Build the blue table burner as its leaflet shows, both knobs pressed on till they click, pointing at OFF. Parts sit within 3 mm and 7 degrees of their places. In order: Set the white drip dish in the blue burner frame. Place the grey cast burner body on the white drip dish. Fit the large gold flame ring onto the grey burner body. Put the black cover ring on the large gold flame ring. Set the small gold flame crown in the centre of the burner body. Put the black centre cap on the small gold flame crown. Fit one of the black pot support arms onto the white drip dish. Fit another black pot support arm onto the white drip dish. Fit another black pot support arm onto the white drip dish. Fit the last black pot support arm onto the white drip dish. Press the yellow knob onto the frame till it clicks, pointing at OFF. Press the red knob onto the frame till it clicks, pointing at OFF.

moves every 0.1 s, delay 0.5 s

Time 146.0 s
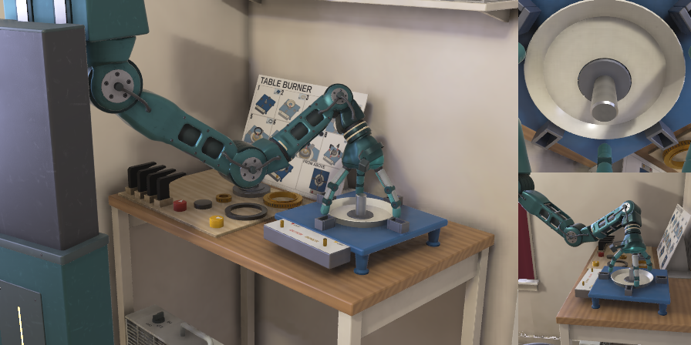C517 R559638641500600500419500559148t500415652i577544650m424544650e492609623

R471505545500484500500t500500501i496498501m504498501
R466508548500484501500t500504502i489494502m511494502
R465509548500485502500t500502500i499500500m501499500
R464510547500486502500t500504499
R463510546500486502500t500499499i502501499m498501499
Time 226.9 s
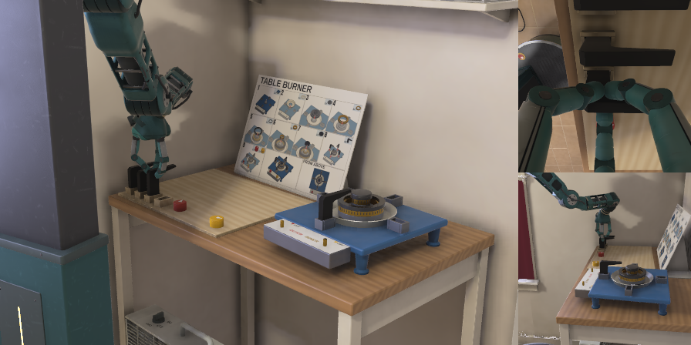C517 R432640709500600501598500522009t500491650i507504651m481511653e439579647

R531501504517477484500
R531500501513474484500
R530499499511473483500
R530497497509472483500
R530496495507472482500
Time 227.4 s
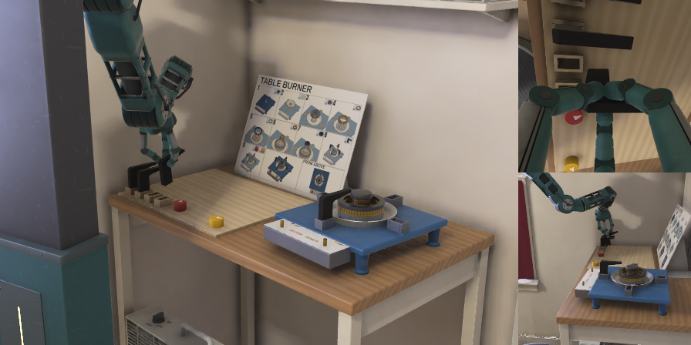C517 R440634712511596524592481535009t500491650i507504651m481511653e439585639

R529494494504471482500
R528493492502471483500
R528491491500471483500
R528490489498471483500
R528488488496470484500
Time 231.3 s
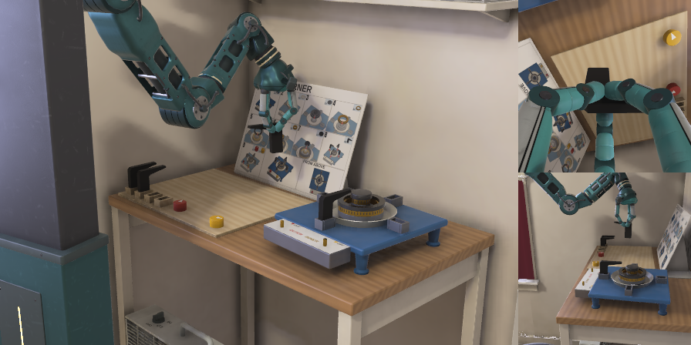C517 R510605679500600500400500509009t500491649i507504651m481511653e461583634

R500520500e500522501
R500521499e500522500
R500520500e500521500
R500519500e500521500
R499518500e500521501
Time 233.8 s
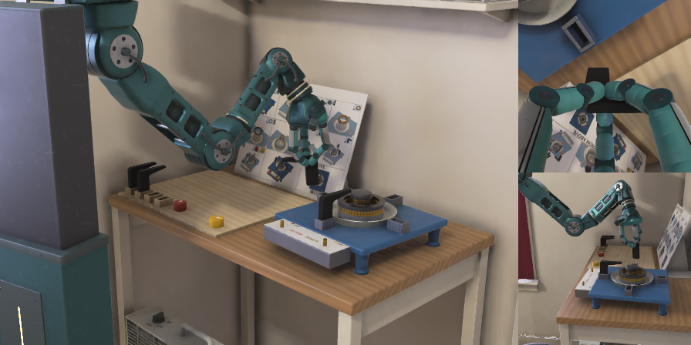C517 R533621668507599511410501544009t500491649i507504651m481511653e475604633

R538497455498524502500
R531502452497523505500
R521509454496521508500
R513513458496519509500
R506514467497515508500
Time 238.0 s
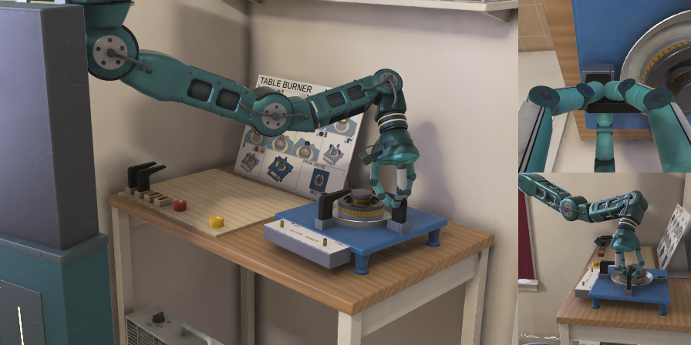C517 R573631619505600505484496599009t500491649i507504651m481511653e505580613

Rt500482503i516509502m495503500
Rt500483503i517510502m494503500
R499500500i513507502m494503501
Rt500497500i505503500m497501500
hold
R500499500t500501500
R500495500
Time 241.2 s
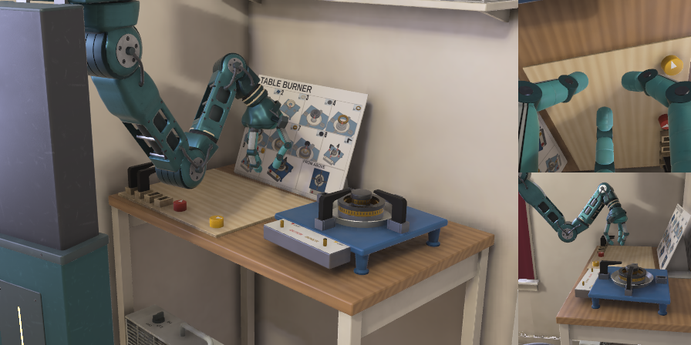C517 R501625673504600502400504493040t500472653i525514652m475514652e457615632

R445505531500475498500
R445505531501476498500
R445505530501476498500
R445505529501476498500
R448506527501477498500
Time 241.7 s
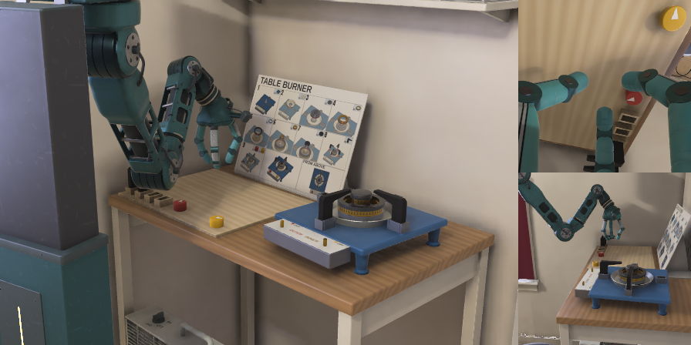C517 R473628691505600503413505451040t500472653i525514652m475514652e442617635

R452508525501480498500
R460508520501484499500
R469507515501487499500
R480506510501491499500
R488504506501495500500
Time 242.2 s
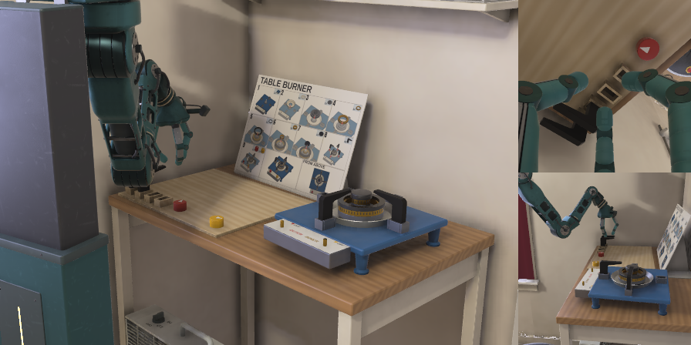C517 R441631708508600505447509416040t500472653i525514652m475514652e428616638

R495502503501497500500
R499500500500499500500
hold
hold
hold
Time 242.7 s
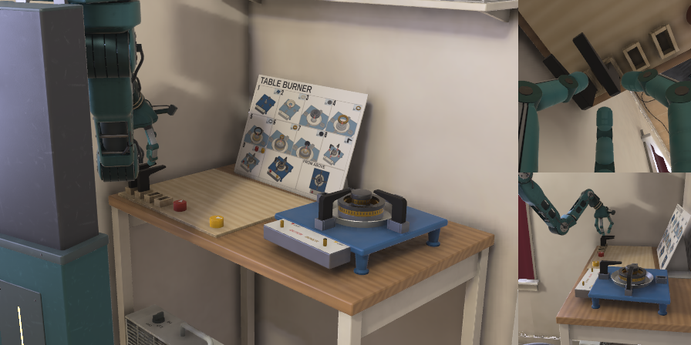C517 R424634716509599508469510406040t500472653i525514652m475514652e422614640

hold
hold
R501501500
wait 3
R500505500
R500510500
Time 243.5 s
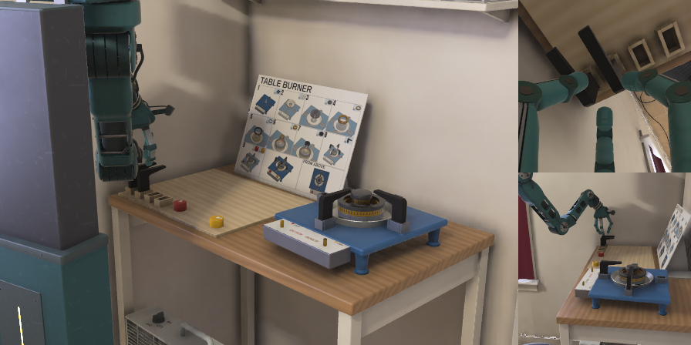C517 R423635717509599508471511405040t500472653i525514652m475514652e422614640

R500516500
R500519500
R500516500
R500511500
hold
R500502500
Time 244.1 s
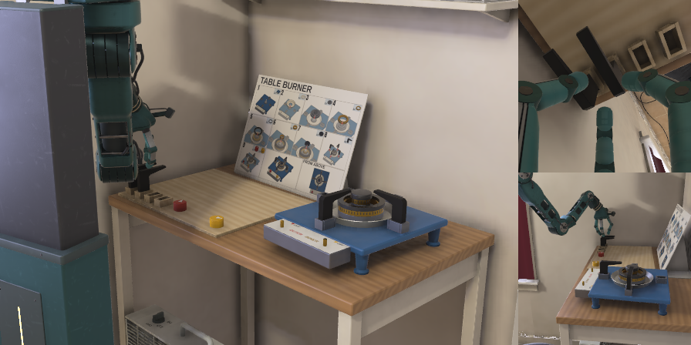C517 R423638717509599508471511405040t500472653i525514652m475514652e422615638

hold
hold
Rt500505500i497498500m504498500
hold
Rt500505500i497498500m504498500
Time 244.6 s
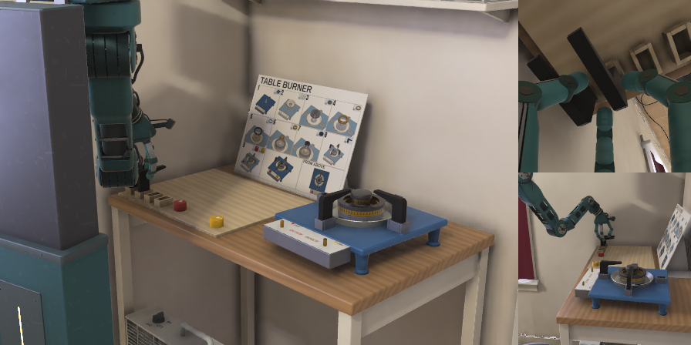C517 R423644717509599508471511405040t500472653i525514652m475514652e423617636

Rt500505500i496498500m504498500
Rt500505500m504498500
Rt500505500i496498500m504498500
Rt500505500i496498500m504498500
Rt500505500i496498500m504498500
Rt500505500i501500500m504498500
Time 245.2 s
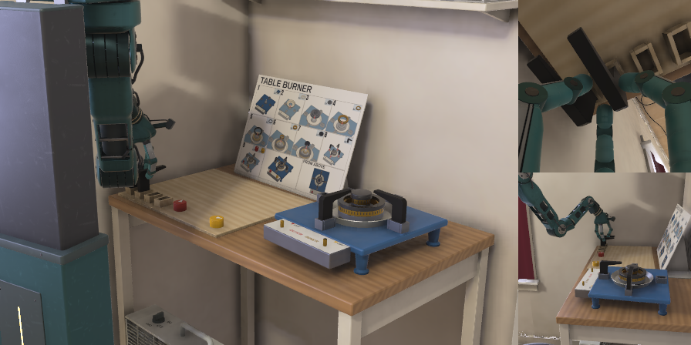C517 R423644717509599508471511405030t500478653i521512652m480512652e423617636

Rt500506500m504498500
Rt500500499m504498500
Rm504498500
Rm504498500
Rm505497500
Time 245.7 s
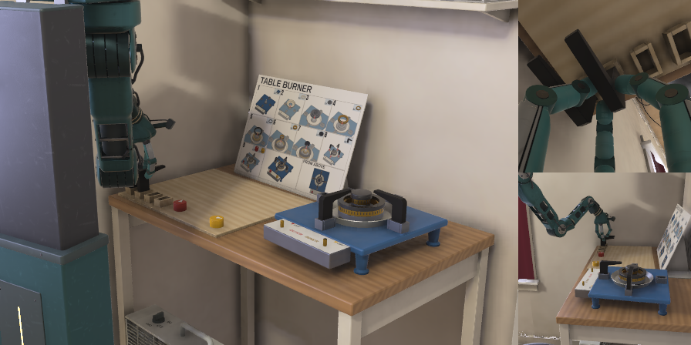C517 R423644717509599508471511405018t500485653i518510653m485509652e423617636

Rm505497500
Rt500502500i496498499m503498498
Rt500506498i491495497m507496495
Rt500509496i487492494m511494492
hold
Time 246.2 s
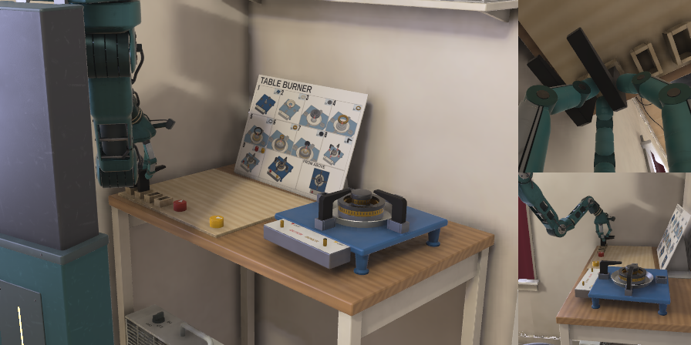C517 R423644717509599508471511405016t500486652i520511653m490506653e423617636

hold
hold
hold
R500496500
R500491500
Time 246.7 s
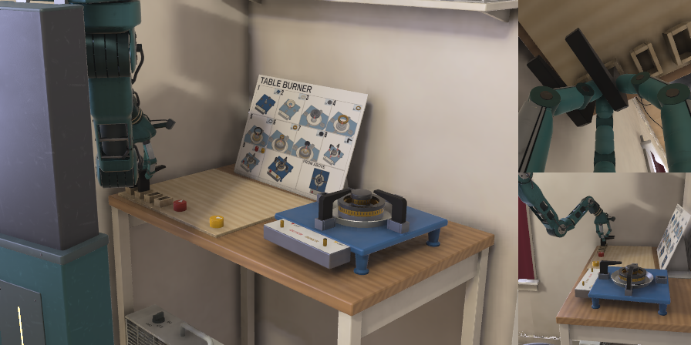C517 R423644717509599508471511405009t500491650i519511652m494504651e423617636

R501483500
R502476499
R507472497500503501500i487493494
R516475493499507501500
R529481488498511502500
R541488483497516502500
R550491480498519502500
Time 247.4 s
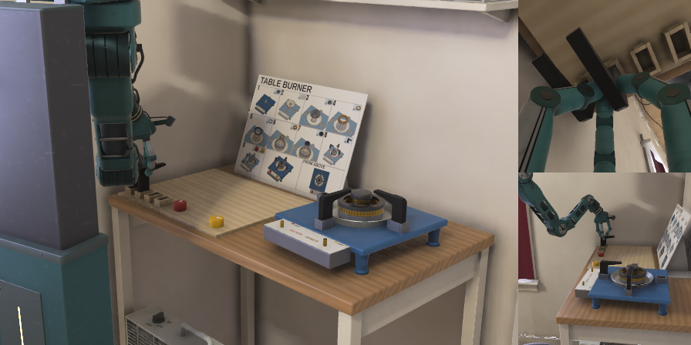C517 R423641717509599508471511405009t500491650i519511652m494504651e422616637

R556492478498522501500
R559492476498523501500
R559493475498523501500
R559494475498522500500
R559494474498523500500
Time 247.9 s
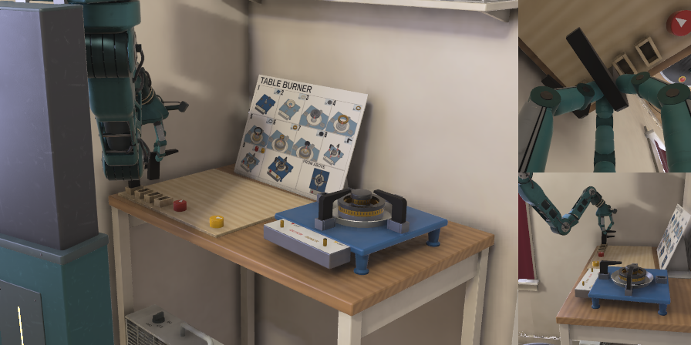C517 R437630711507600505453507412009t500491650i519511653m494504651e429614641

R559493474498523499500
R558493474498523499500
R558493474499523499500
R558494474499523499500
R558493473499523498500
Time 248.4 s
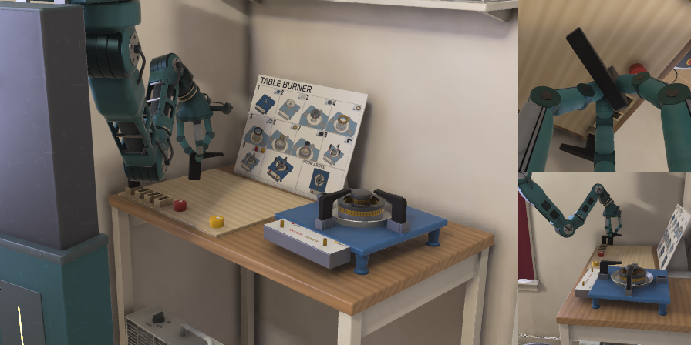C517 R468627699506600499422504437009t500491650i519511653m494504651e442614640

R558493472499523498500
R557493472499523498500
R557493472499523497500
R555495473500522497500
R552497474500520497500
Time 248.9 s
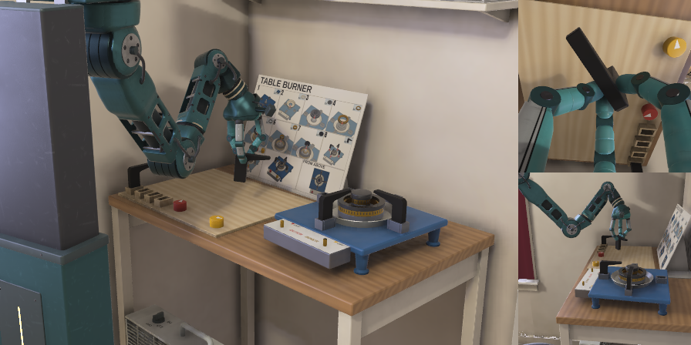C517 R495624686505600495404503471009t500491650i519511653m494504651e454611639

R546500477500517497500
R537502481500514497500
R527503486500510497500
R517501491500506498500
R508501495500503499500
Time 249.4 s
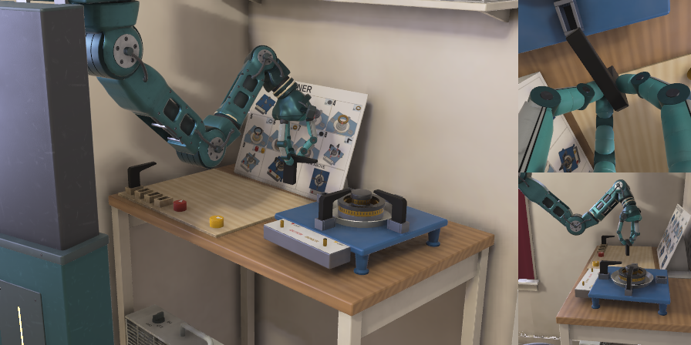C517 R525621671505600492401506512009t500491650i519511653m494504651e471604637

hold
R500499500
R499498500500500499500
hold
R499499500
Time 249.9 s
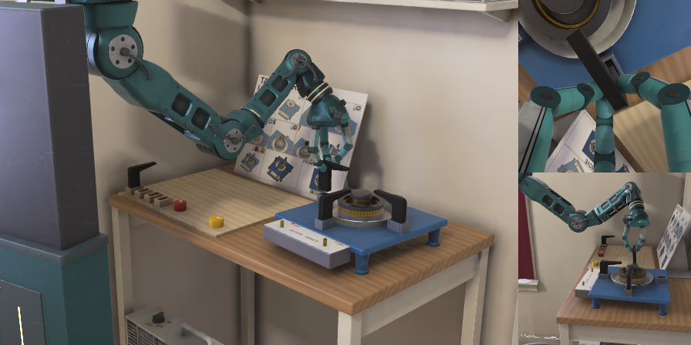C517 R543623662507599491407510534009t500491650i519511653m494504651e480599635

R500500501499501501500
R500502501498501501500
R500503501497501501500
R500504501496502501500
R500505501496502502500
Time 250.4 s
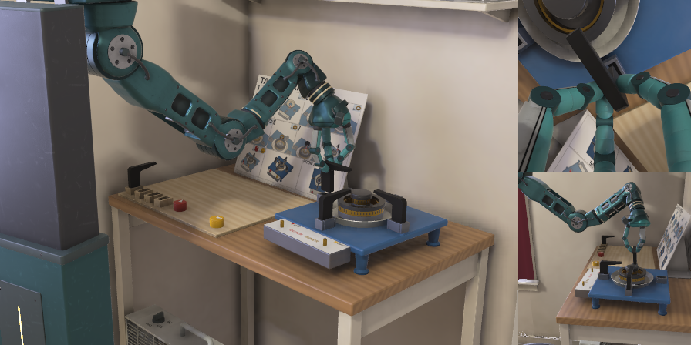C517 R544623662508599491407511535009t500491650i519511653m494504651e480599634

R500505500497502501500
R500505500498501500500
R500504500
R499505500
R499505500
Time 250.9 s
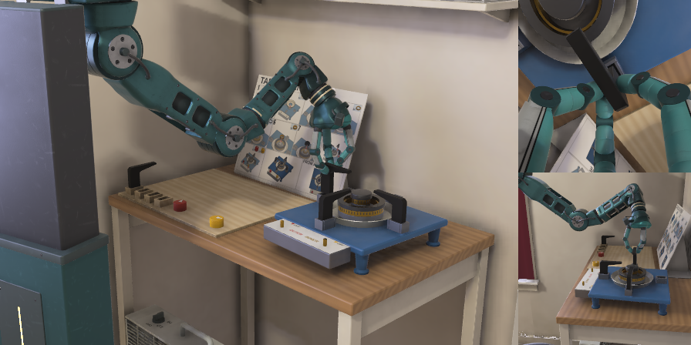C517 R544625662506599486408511537009t500491650i519511653m494504651e481597636

R499505500
R500505500
R500505500
R500504500
R500503500
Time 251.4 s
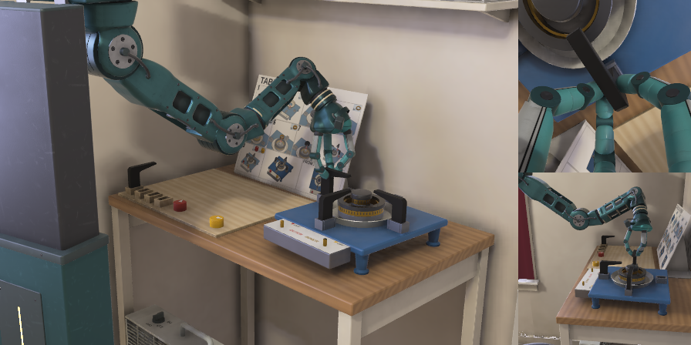C517 R544627662505598483408511538009t500491650i519511653m494504651e480597636

hold
hold
hold
R500501500t500498499i492495495m502499497
Rt500489501i499500498m491505500
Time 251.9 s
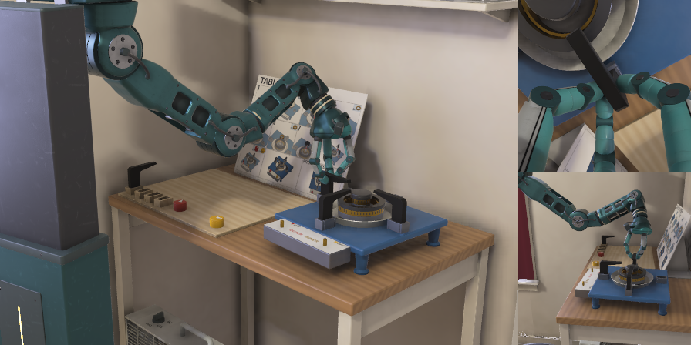C517 R544631662505598483408511538009t500491650i519511653m494504651e480598636

Rt500482503i504503500m483510502
Rt500483503i505503501m482510503
Rt500491501i505503501
Rt500497500m495503500
Ri501501500
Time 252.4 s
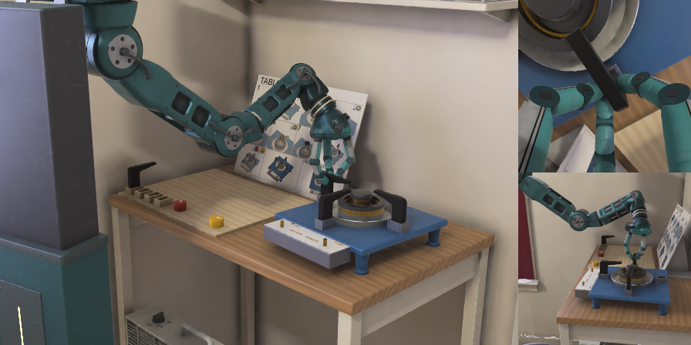C517 R544631662505598483408511538012t500488650i519511652m492504650e480598636

R500499500
R500495500
R500489500
R499482500
R498477500500499501500
R493477504500497502500
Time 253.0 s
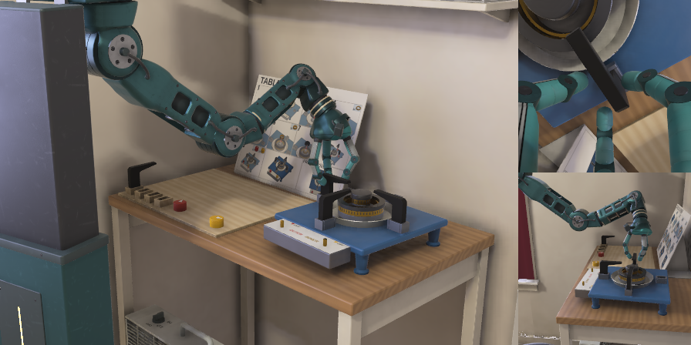C517 R544631662505598483408511538040t500472652i525514653m475514652e480598636

R487481508499495503500
R477490515498491505500
R469497520498487506500
R460503525498484508500
R454505528499482509500
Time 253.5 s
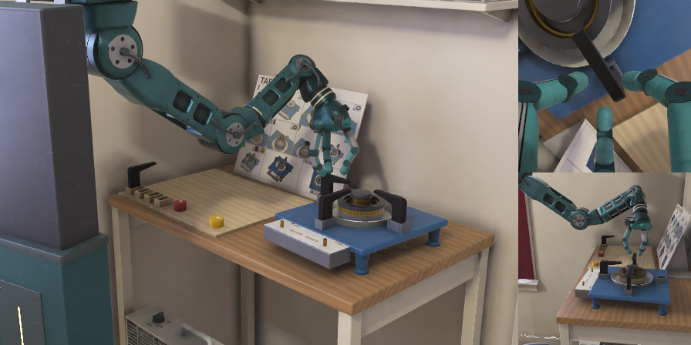C517 R544623662505599484408510537040t500472652i525514652m475514652e481595637

R451506530500481510500
R450506531501481510500
R449507531501480510500
R448507530501480510500
R448506529501481510500
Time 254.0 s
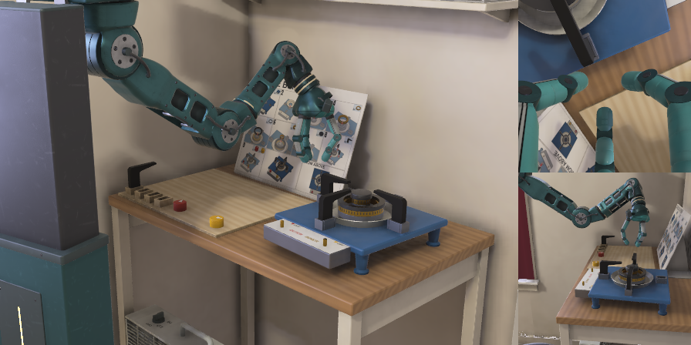C517 R531620670499598481402503520040t500472652i525514652m475514652e476596641

R448506529502481510500
R447506528502481510500
R447506527502481510500
R447505526502482510500
R447504526502482510500
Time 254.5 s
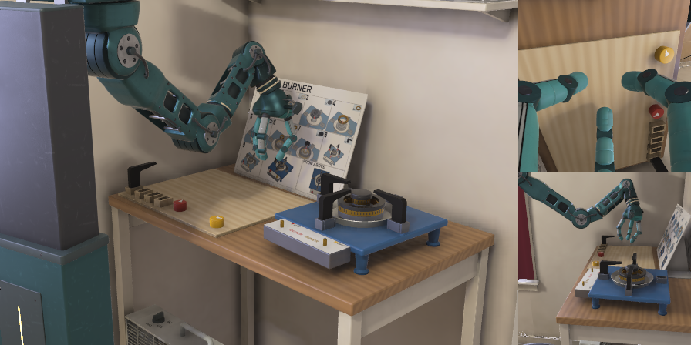C517 R501623688488597479403484480040t500472652i525514652m475514652e462599648

R446503525503482510500
R445503525503482510500
R445503524503483510500
R445503523503483510500
R445504523504482510500
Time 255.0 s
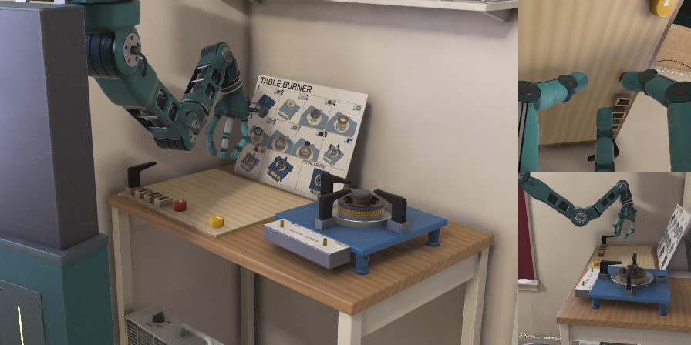C517 R476626701480595477417471452040t500472652i525514652m475514652e453599652

R446505523504483509500
R449507520504484509500
R453508518504486508500
R462511513503489507500
R471511509502492505500
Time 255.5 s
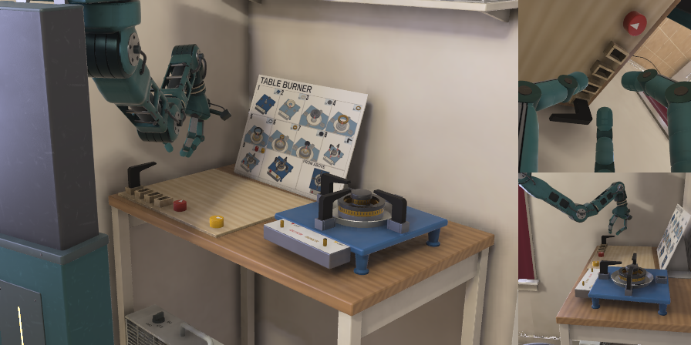C517 R444628715471592472447460425040t500472652i525514652m475514652e440595659

R481510505501495504500
R488507503
R496504501501500501500
hold
hold
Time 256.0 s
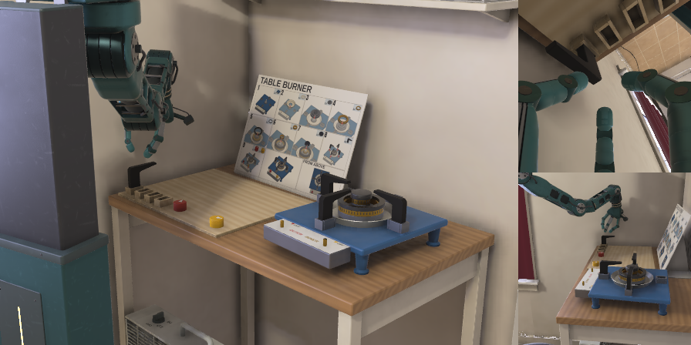C517 R419632724466589468474459413040t500472652i525514652m475514652e432590663

R500499500
hold
hold
hold
hold
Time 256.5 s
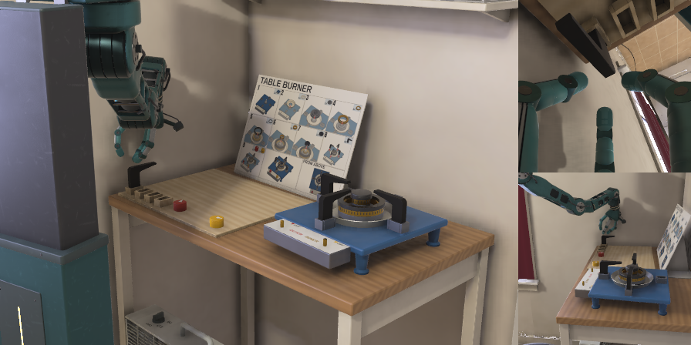C517 R415635725465588468478459411040t500472652i525514652m475514652e431590663

R500500501
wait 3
R500503499
R501507499
R501513499
R501517500
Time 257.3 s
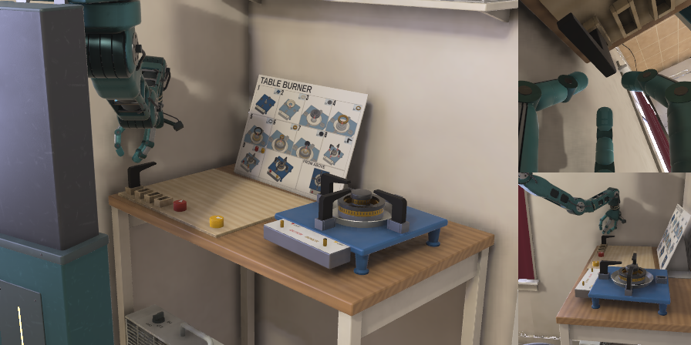C517 R415635725465588468477459411040t500472652i525514652m475514652e431589663

R501517500
R500514500
R500510500
R500507500
R500504500
hold
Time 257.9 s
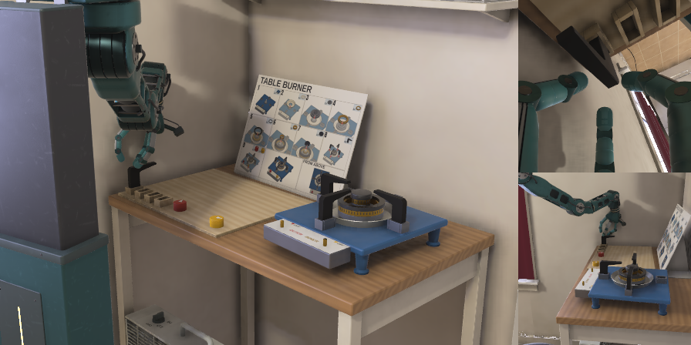C517 R415641725465588468478459412040t500472652i525514652m475514652e431591662

hold
hold
Rt500505500i496497500m503498500
hold
Rt500505500i496497500m503498500
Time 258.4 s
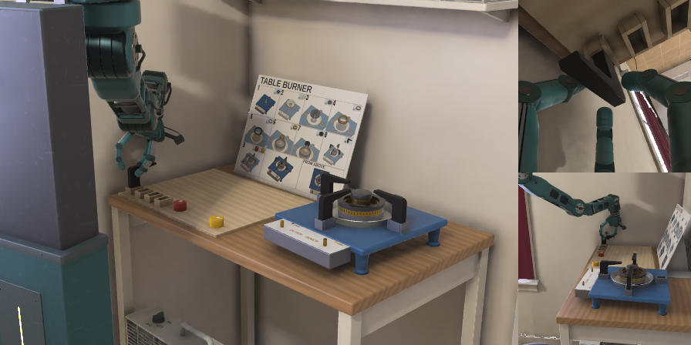C517 R415645725465588468477459412040t500472652i525514652m475514652e431591662

Rt500505500i496497500m503498500
Rt500505500i496497500m503498500
Rt500505500i495497500m503498500
Rt500505500i495497500m503498500
Rt500505500i495497500m503498501
Rt500499500i500500499m503498501
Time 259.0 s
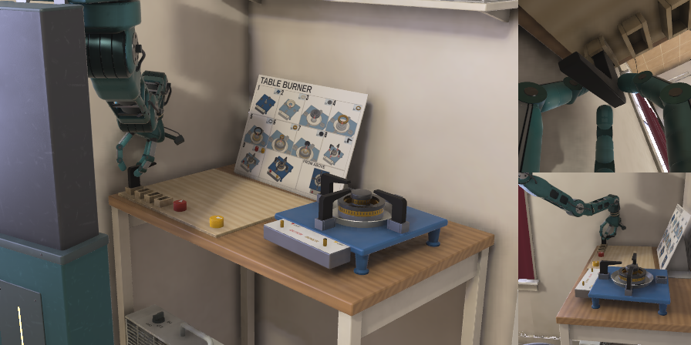C517 R415645725465588468477459412030t500478652i520512653m479512652e431591662

Ri500500499m504498500
Rm505497500
Rm506497500
Rm506497500
Rm506496499
Rm507496499
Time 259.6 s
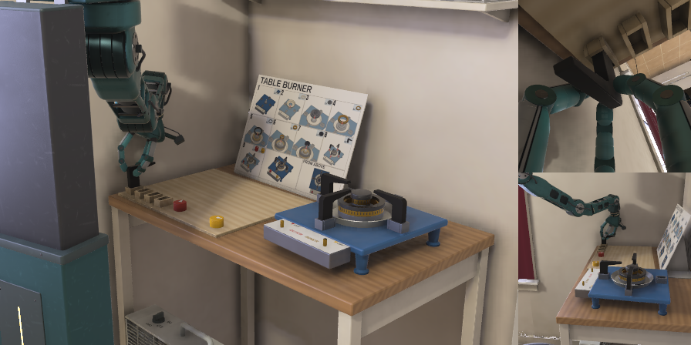C517 R415645725465588468477459411021t500483653i517510653m483510653e431591662

Rm507496499
Rt500503499i494497498m505497497
Rt500507497i489494495m509495493
Rt500510495i485491492m513493490
hold
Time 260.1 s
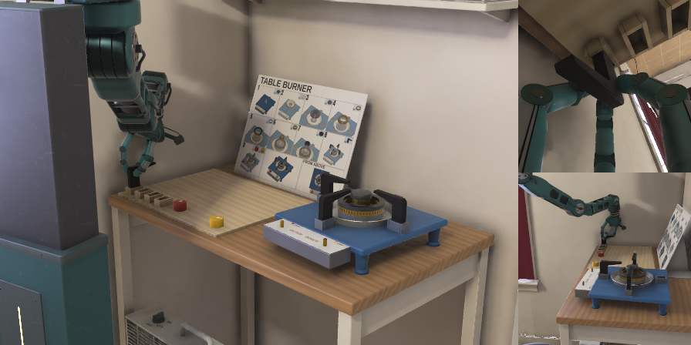C517 R415645725465588468477459412019t500481653i518511653m489507654e431591662

Rt500504498m512493493
hold
R500499500
hold
R500497500
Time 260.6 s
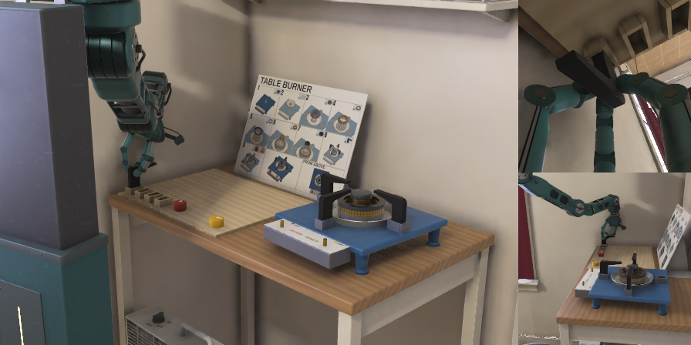C517 R415645725465588468477459412011t500489649i518510653m492504652e431591662

R500492500
R500485500m511494493
R501477500
R507474498499503499500t500501500i485492493
R516476495498507499500t500502499
R527482492497512500500
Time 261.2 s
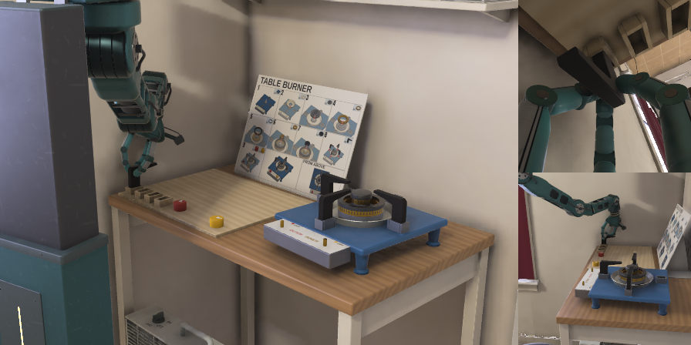C517 R415645725465588468477459412010t500490649i518511653m493504652e431591662

R537489490496518500500
R547493488496523499500
R555495485496526497500
R559496483496527497500
R559495483497528496500
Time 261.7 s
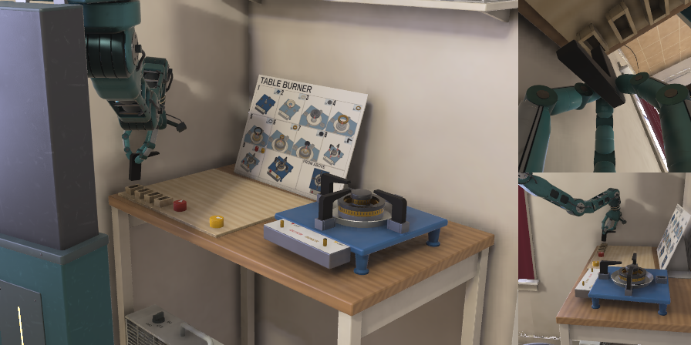C517 R418634724464588469473459413010t500490649i518511653m493504652e432591662

R559495483497528496500
R559494483497528496500
R559495482498528496500
R559496481498528496500
R558497480498528496500
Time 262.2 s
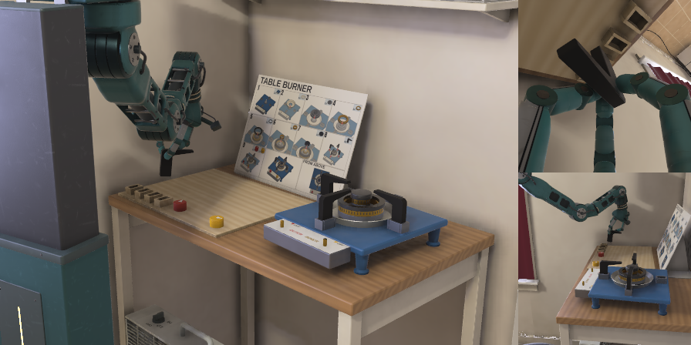C517 R443631718456588481440455434010t500490649i519511653m493504652e445596657

R558496480499528496500
R557495480499528496500
R557495480499528496500
R557495479500528496500
R556495478500528496500
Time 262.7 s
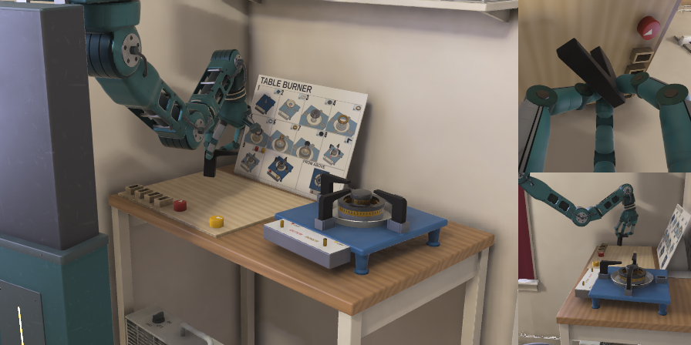C517 R473629709456590501413458475010t500490649i519511653m493504652e459598650

R556494477500529496500
R556493476500530497500
R554493475500531497500
R553492474501531497500
R552494473501532497500
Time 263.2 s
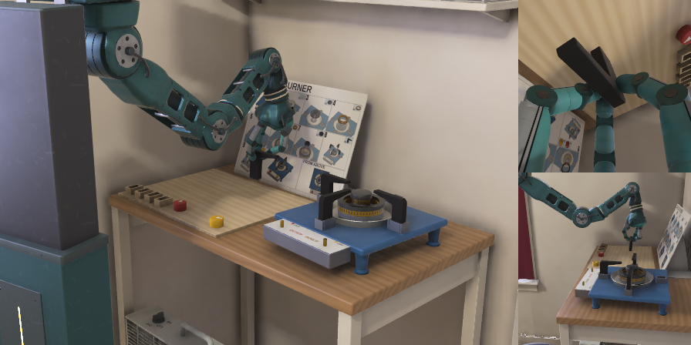C517 R504627699468593520410464522010t500490649i519511653m493504651e472597644

R550495472502532498500
R548495471502532498500
R546495470502533498500
R544496470502533498500
R542497469503532497500
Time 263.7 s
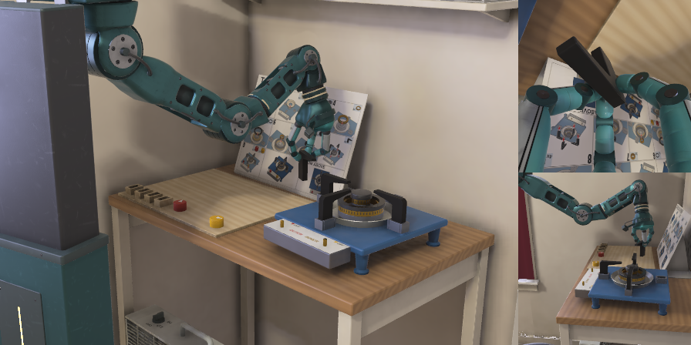C517 R534624687487593533433467566009t500490649i519511653m493504651e484590639

R539498470503530497500
R535499473504528496500
R529498477503524496500
R522499481502519497500
R516499486502513497500
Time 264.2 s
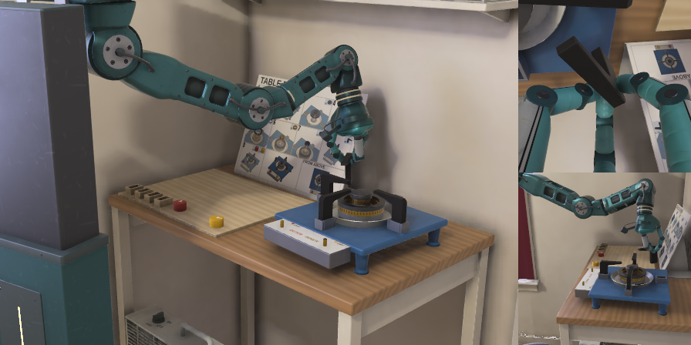C517 R560622672512592537480466592009t500490649i519511653m493504651e496581632

R510500491502508498500
R505499495501505499500
R502498498
hold
R499499500
